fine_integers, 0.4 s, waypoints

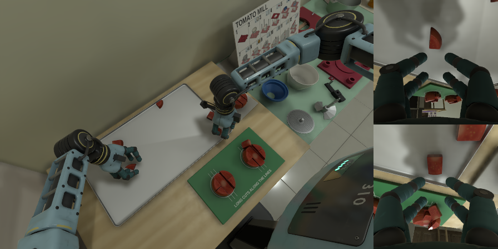R 364 -99 904, -22 -8 -97, 32 -95 0, 31, tips 19 -24 131, 19 23 131, -19 23 131, -19 -23 131. L 472 243 909, -26 -32 -91, 66 -75 7, 26, tips 18 21 131, 19 -21 131, -19 -20 131, -19 21 131. Base. Camera 247 207 1554, 31 -29 -90, -64 -76 2
36403,-9925,90415,30403,5054,-3534,3064,1884,-2366,13131,1857,2319,13077,-1857,2319,13129,-1857,-2338,13090,47233,24307,90865,26980,9987,-5365,2615,1840,2131,13138,1857,-2104,13089,-1857,-2044,13081,-1857,2057,13081,0,0,0

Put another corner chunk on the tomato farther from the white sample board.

36397,-9886,90396,30413,5062,-3525,3095,1884,-2416,13125,1857,2305,13081,-1857,2353,13137,-1857,-2364,13093,47183,24103,87860,26919,10107,-5359,2623,1839,2124,13133,1857,-2110,13084,-1857,-2040,13087,-1857,2041,13094,2,-1,-1
